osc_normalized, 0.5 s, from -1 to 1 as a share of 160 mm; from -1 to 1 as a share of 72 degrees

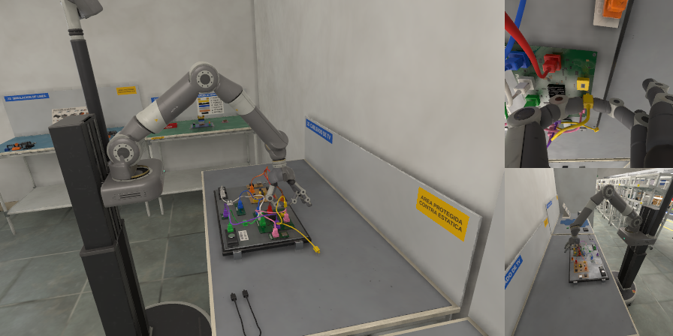R 659 -40 92, 6 -21 -98, 100 1 6, 9, tips 0 -19 157, 30 96 176, 0 14 160, -30 95 176. Base. Camera 302 -1188 739, 18 92 -36, 98 -21 -6

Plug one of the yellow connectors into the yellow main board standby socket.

[-0.041, 0.006, -0.080, 0.000, 0.000, 0.000, 1.00, 0.000, 0.000, 0.000, 0.000, 0.000, 0.000, 0.000, 0.000, 0.000, 0.000, 0.000, 0.000, 0.000, 0.000, 0.000]
